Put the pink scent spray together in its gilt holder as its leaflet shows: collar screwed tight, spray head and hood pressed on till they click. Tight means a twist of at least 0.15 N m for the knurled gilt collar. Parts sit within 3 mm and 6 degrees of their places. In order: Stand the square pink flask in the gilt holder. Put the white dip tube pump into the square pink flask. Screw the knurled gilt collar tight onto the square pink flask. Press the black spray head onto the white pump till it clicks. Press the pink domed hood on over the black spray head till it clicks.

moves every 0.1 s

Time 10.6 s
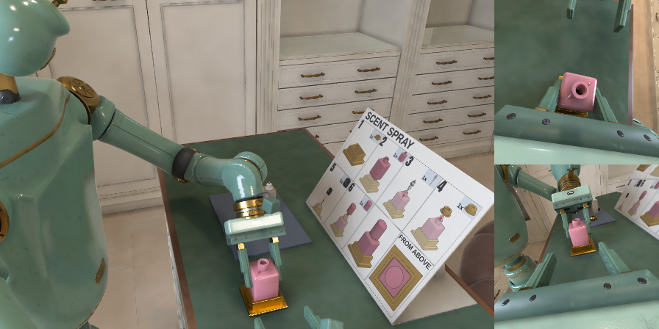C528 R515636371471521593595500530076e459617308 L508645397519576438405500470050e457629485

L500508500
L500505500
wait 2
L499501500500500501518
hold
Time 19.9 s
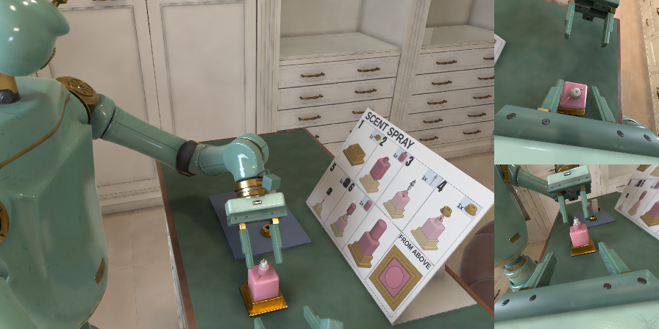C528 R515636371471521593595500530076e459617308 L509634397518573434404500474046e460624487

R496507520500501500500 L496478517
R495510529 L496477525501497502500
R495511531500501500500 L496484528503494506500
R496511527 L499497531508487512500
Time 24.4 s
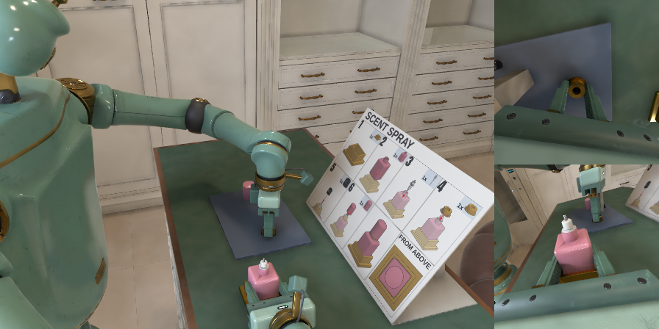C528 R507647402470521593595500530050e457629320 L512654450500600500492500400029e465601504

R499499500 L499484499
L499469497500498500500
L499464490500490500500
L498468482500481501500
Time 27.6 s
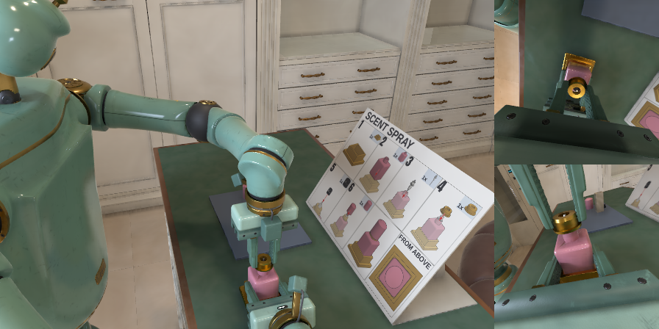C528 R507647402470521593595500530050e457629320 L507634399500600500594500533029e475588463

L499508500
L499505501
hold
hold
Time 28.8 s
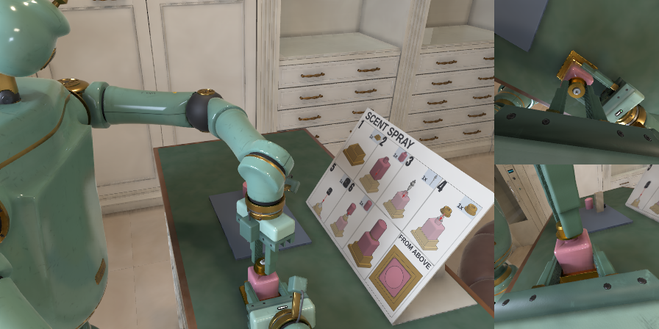C528 R507648402470521593595500530050e457629320 L507636399500600500553500415029e476581464

L499501501500556500500
L499501501500556501500
L499501501500556501500
L499501501500556500500
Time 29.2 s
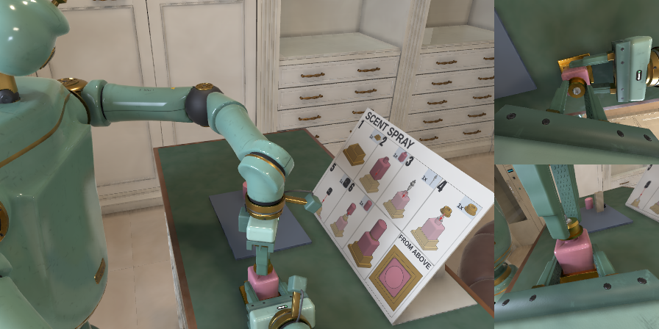C528 R507647402470521593595500530050e457629320 L507636399500600500474500403029e476578464

L499501501500556500500
L499501501500556500500
L499501501500556500500
L499501501500556501500
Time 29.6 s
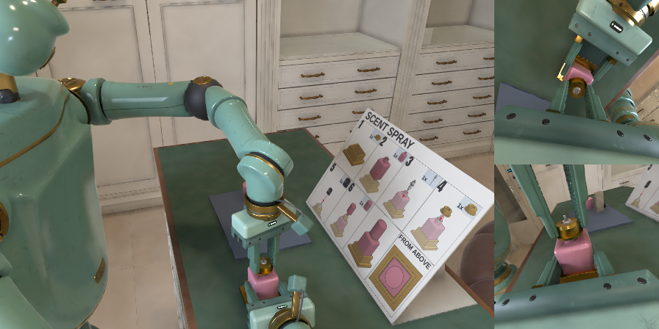C528 R507647402470521593595500530050e457629320 L507636399500600500412500453029e476574464

L499501501500555501500e500497498
L499501501500556501500
L499501501500556500500
L499501501500556500500
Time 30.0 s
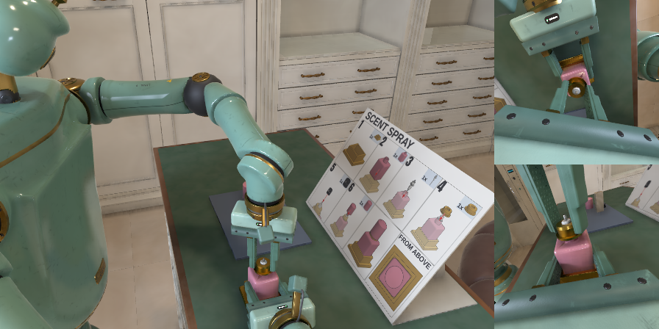C528 R507647402470521593595500530050e457629320 L507636399501600500406501533029e475572464

L500501501501555501500
L500501501501555501500
L500501501500556501500
L499501501500556500500
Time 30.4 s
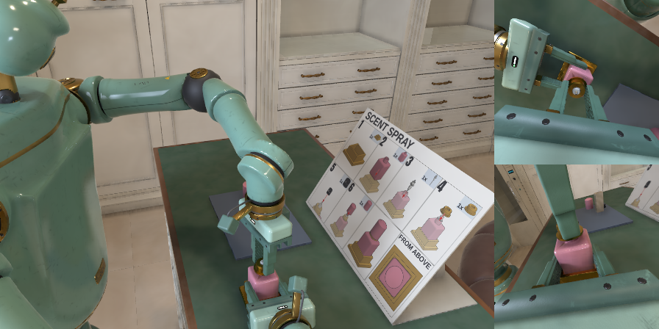C528 R507647402470521593595501530050e457629320 L507636399500600499459501591029e475570463

L500501501501556500500
L500501501501552500500
L500501501501533500500
hold
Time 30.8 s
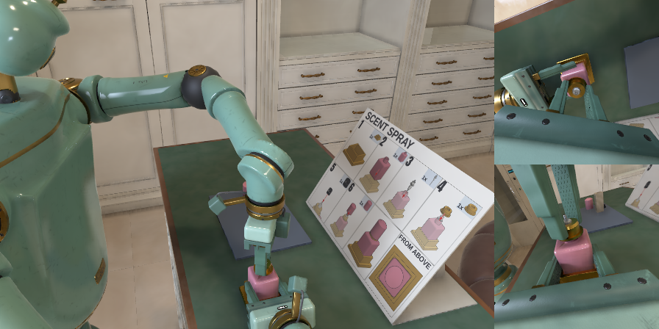C528 R507647402470521593595500530050e457629320 L507636399500600500526500597029e475568462

hold
hold
L500501501500500500518
hold
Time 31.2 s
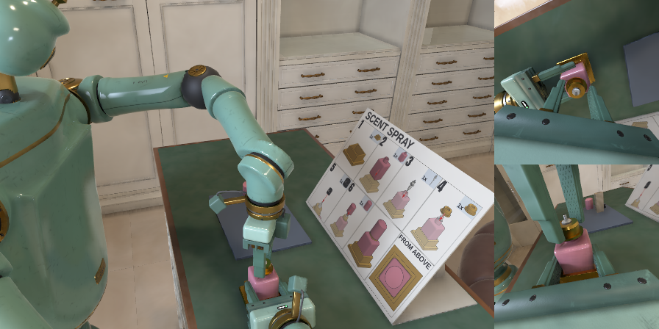C528 R507647402470521593595500530050e457629320 L507636399500600499528501596047e475568463

hold
hold
L499499500501488500500
L499499500501466500500e501506500
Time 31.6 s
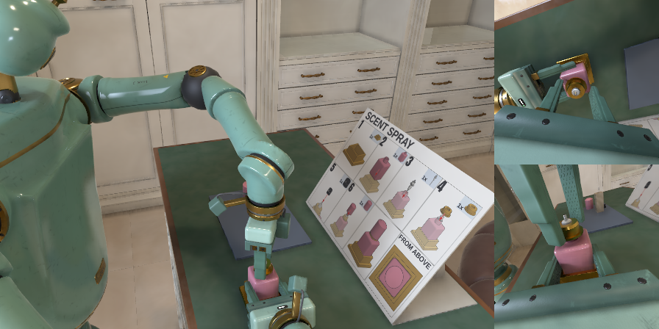C528 R507647402470521593595500530050e457629320 L507636399500600500515500599047e475568462

L500499500500450499500
L500499500500444499500
L499499501500443500500
L499500500500444500500
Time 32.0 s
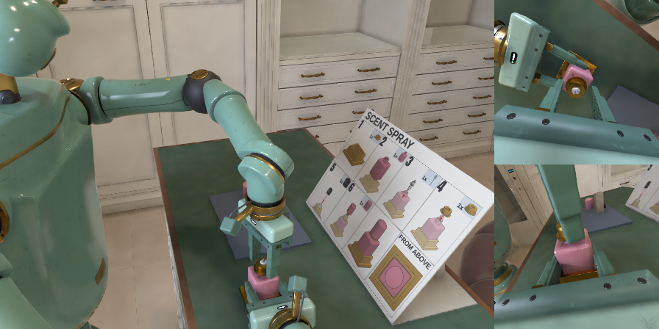C528 R507647402470521593595500530050e457629320 L507636399500600500437500578047e475571463

L499500500500444499500
L499499500500444499500
L499499500500444500500
L499500500500443500500
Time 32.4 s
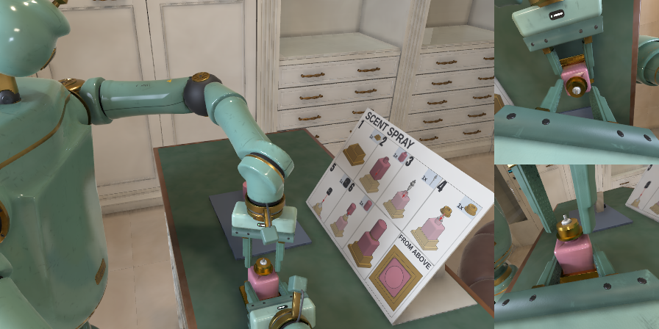C528 R507647402470521593595500530050e457629320 L507636399500600500400500506047e475572464

L499500500500444500500e501509501
L500499500501444499500
L500499500501444499500
L499499499500444499500
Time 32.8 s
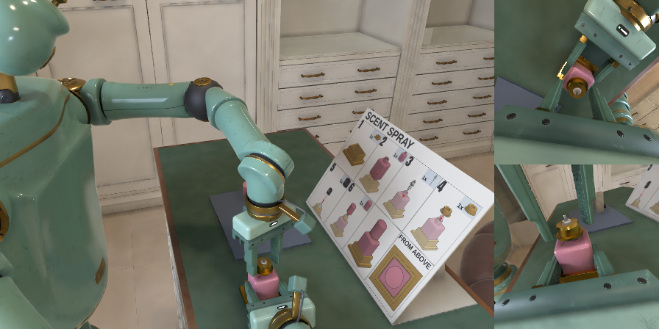C528 R507647402470521593595500530050e457629320 L507636399500600500429500430047e476575464

L499500500500444500500
L499500500500444500500
L499499500500444500500e501511501
L499499500500444499500
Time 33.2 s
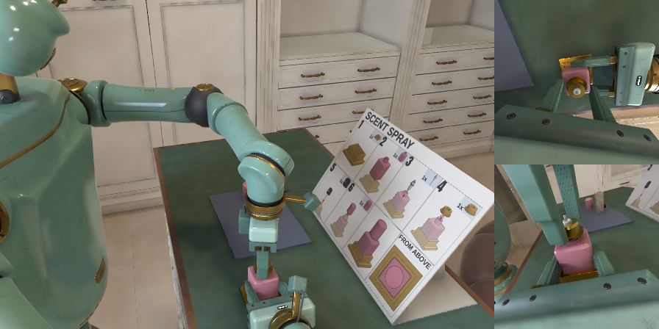C528 R507647402470521593595500530050e457629320 L507636399500600500504500400047e476579464

L500500501501444499500
L500499500501443500500
L499500500500444500500
L499500500500444500500
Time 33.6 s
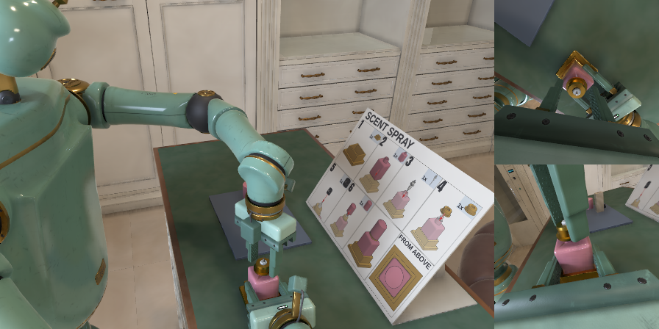C528 R507647402470521593595500530050e457629320 L507636399500600500577500436047e476583464

L499500500500444500500
L499499500501443499500e499513498
L499499500501444500500
L499499500500444500500
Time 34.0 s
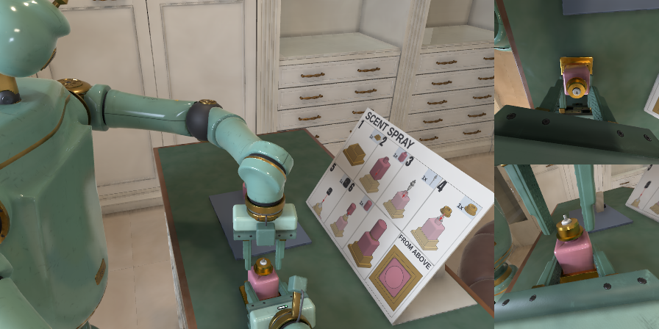C528 R507647402470521593595500530050e457629320 L507636399500600500599500515047e476588464

L499499500500456500500
L499500500500479500500
hold
hold
hold
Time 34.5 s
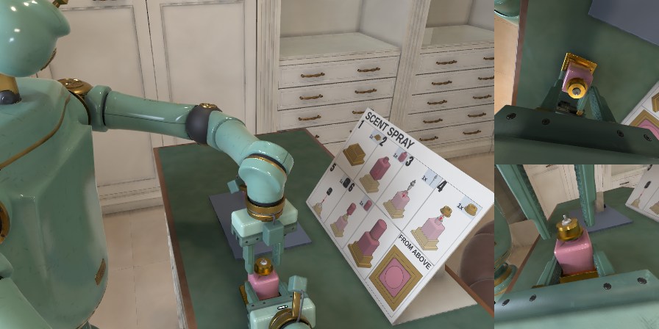C528 R507647402470521593595500530050e457629320 L507636399500600500590500543047e475590463

L499499500500500500460
L499499500500500500460
L499499500500500500465
hold
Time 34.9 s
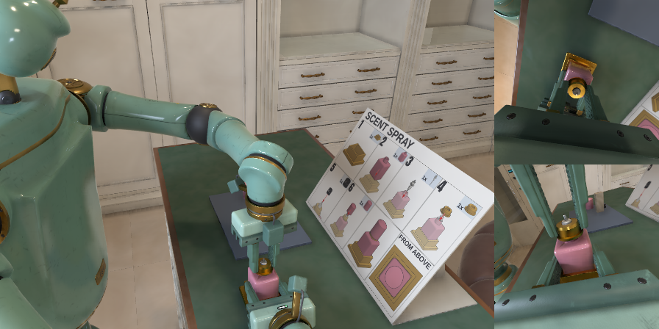C528 R507647402470521593595500531050e457629320 L507636399500600500590500543029e475590463

L499500500500512500500
L500500500500535500500
L499499500500551500500
L499499500500555500500
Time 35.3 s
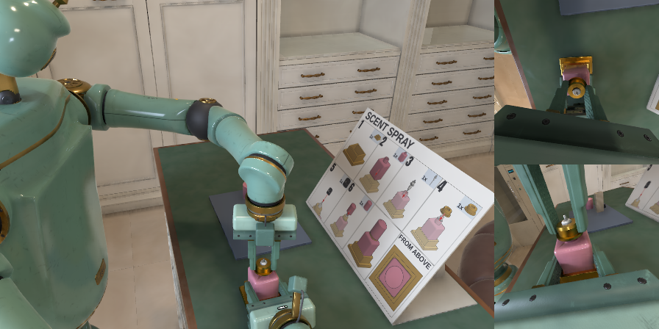C528 R507647402470521593595500530050e457630320 L507636399500600500599500490029e476587464

L499499500500556500500
L499499500499556500500
L499500500499556501500
L499499500500556501500
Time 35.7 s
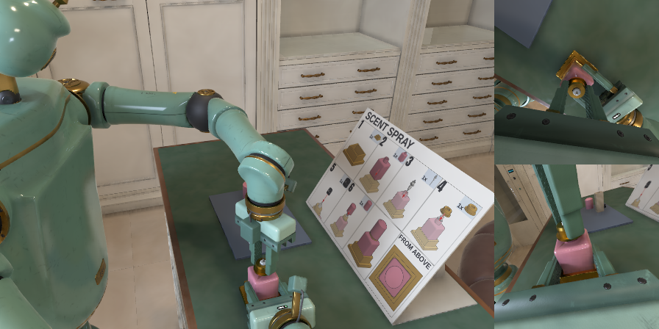C528 R506647402470521593595500530050e457629320 L507636399500600500560500420029e476582464

L499499500500557500500e500493499
L499499500500557500500
L499500501500556500500
L499500501500556501500
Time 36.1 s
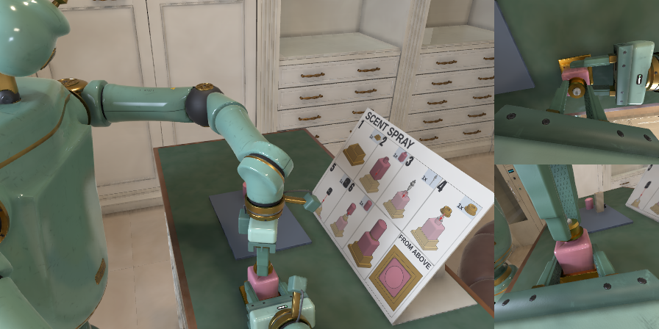C528 R506647402470521593595500530050e457629320 L507636399500600500480500402029e476579464

L499499501500557501500
L499499500500557500500
L499499500500556500500
L499499501500556501500
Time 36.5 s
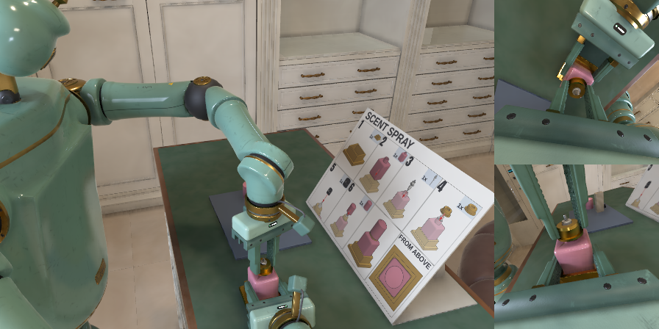C528 R506647402470521593595500530050e457629320 L507636399500600500414500449029e476575464

L499499501500556501500
L499499501500556500500e500497500
L499499501500556500500
L499499501500556501500
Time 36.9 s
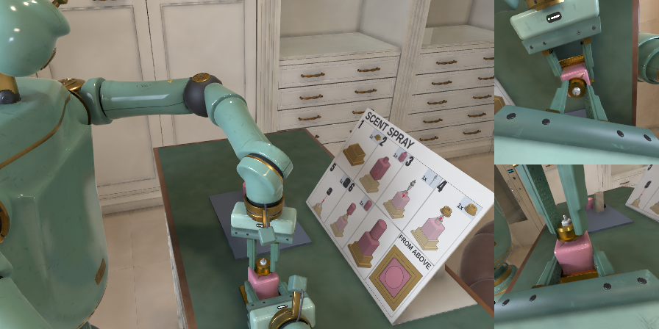C528 R507647402470521593595500530050e457629320 L507636399501600500405501530029e475573464

L500499501500557501500
L499500501500556501500
L499499501500556501500
L499499501501556500500
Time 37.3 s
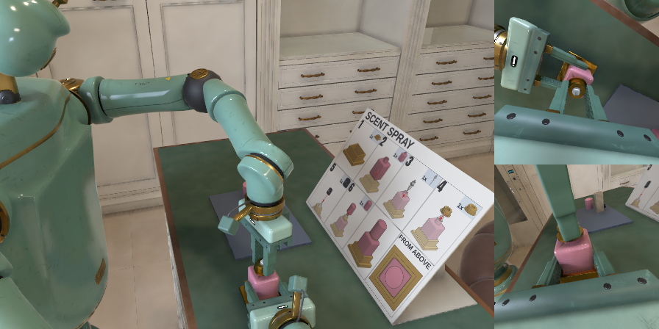C528 R507647402470521593595501530050e457629320 L507636399500600499459501591029e475570463

L500499501501556500500
L500500501501556501500
L500499501501544501500
L500499501501522500500
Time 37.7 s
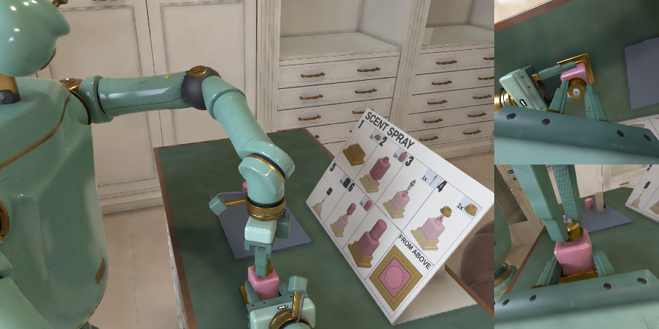C528 R507647402470521593595500530050e457629320 L507636399499600500527500596029e475568462

hold
hold
L500499501500500500518
hold
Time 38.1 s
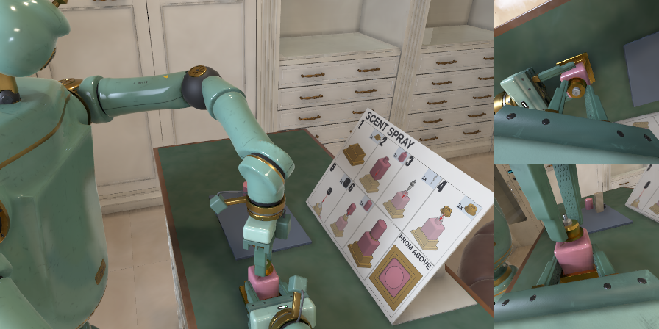C528 R507647402470521593595500530050e457629320 L507636399499600499528501596046e475568462

hold
hold
L499500500501496499500
L499500500501477499500
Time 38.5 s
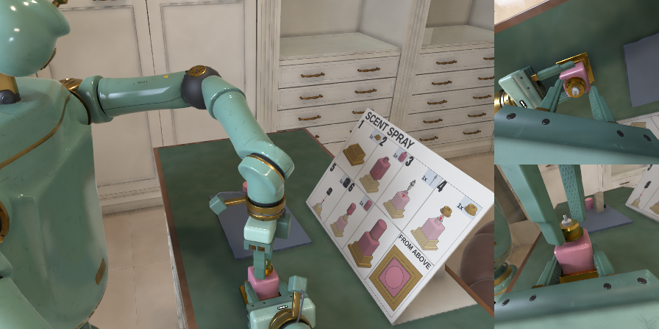C528 R507647402470521593595500530050e457629320 L507636399500600500522500598047e475568462

L499499500500456500500
L499499500500446500500e501507502
L499500500500444500500
L499500500500443499500
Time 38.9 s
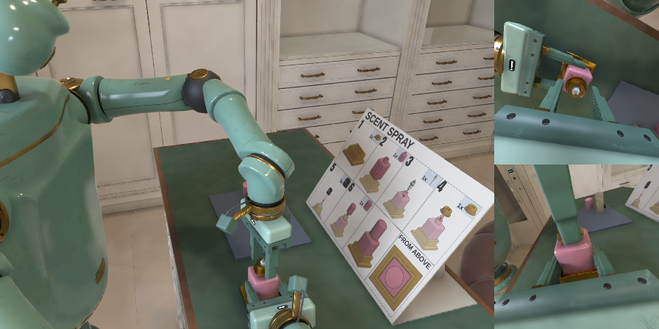C528 R507647402470521593595500530050e457629320 L507636399500600500446500584047e475570463

L499500500500443499500
L499499500500444500500
L499499500500444500500
L499499500500443499500
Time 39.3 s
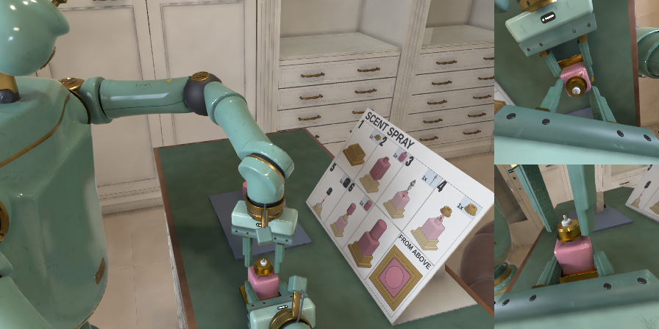C528 R507647402470521593595500530050e457629320 L507636399500600500401500516047e475572463

L500500500500444499500
L499500500500444500500e501509502
L499499500500444500500
L499500500501444500500
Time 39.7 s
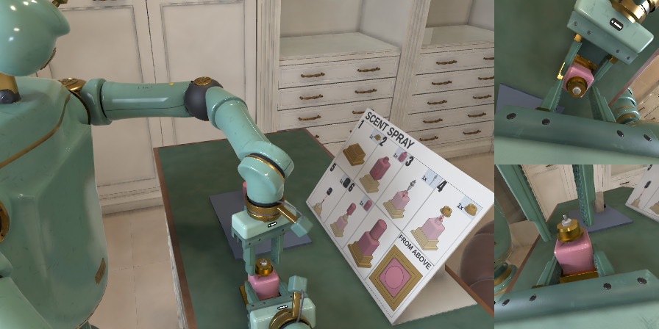C528 R507647402470521593595500530050e457629320 L507636399500600500422500438047e476575464

L500499500501444499500
L499500500501444499500
L499499500500444500500
L499499500500444500500e501512500
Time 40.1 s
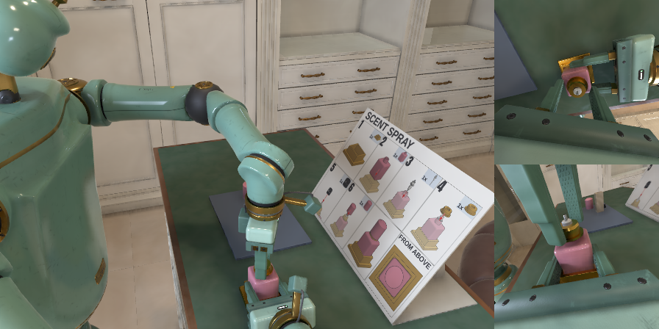C528 R507647402470521593595500530050e457629320 L507636399500600500494500400047e476578464

L500500500500443499500
L500500500501444499500
L499499500500444500500
L499499500500444500500
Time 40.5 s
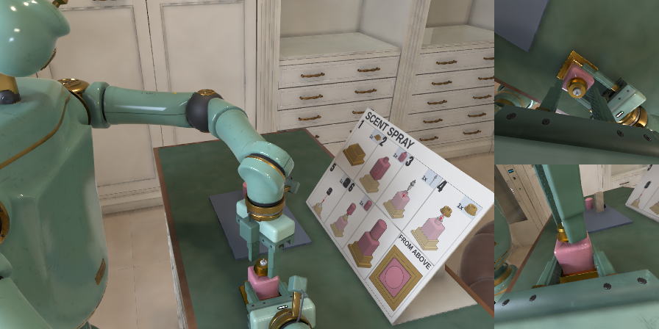C528 R507647402470521593595500530050e457629320 L507636399500600500570500429047e476582464

L499500500500444500500
L499500500501444500500
L499500500501444500500
L499499500500444499500e499513498
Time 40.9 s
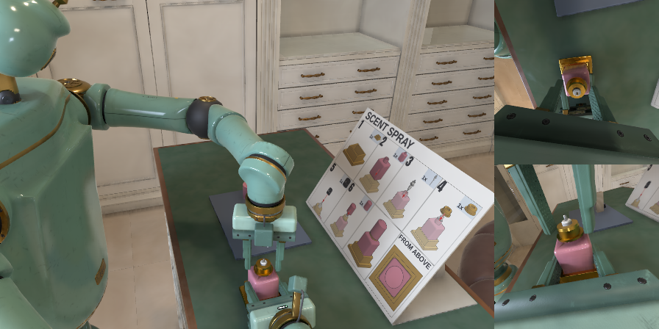C528 R507647402470521593595500530050e457629320 L507636399500600500600500505047e476586464

L499499500500448499500
L499500500500467500500
hold
hold
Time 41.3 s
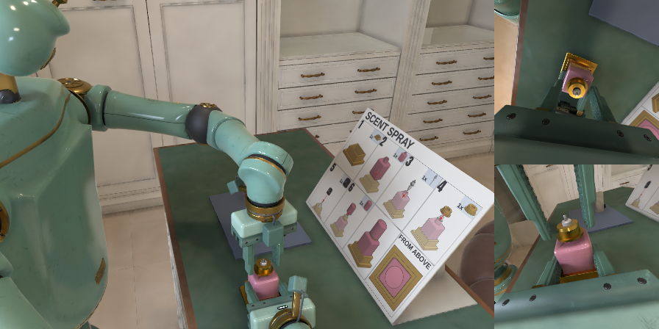C528 R507647402470521593595500530050e457629320 L507636399500600500590500543047e475590464

hold
L500499500500500500460
L500499500500500500460
L499499500500500500465
hold
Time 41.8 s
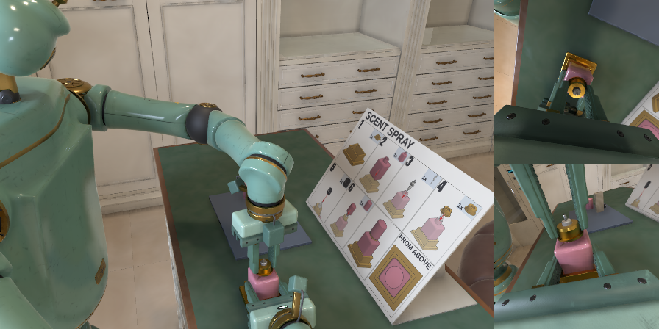C528 R507647402470521593595500530050e457629320 L507636399500600500590500543029e475590463

L499499500500504500500
L499500500500524500500
L499500500500544500500
L499499501500554500500
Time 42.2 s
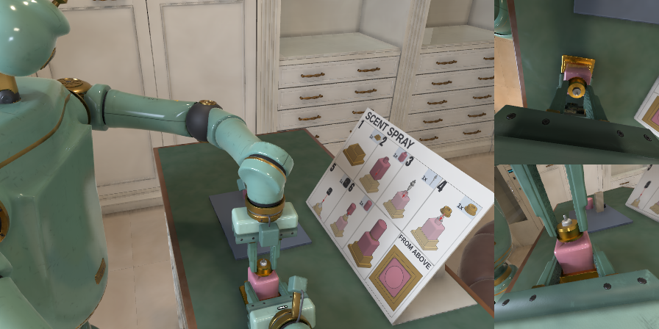C528 R507647402470521593595500530050e457629320 L507636399500600500599500511029e475587464

L499499501500556500500
L499499500500557500500
L499499500500556500500
L499500500500556501500
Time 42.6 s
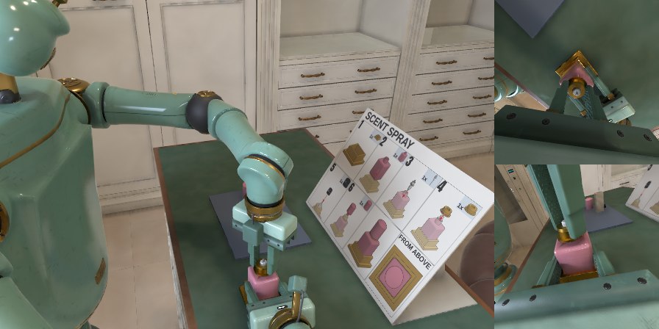C528 R507647402470521593595500531050e457629320 L507636399500600500575500434029e476582464

L499500501500556501500e500494500
L499499501500556500500
L499499501500556500500
L499499500500557501500
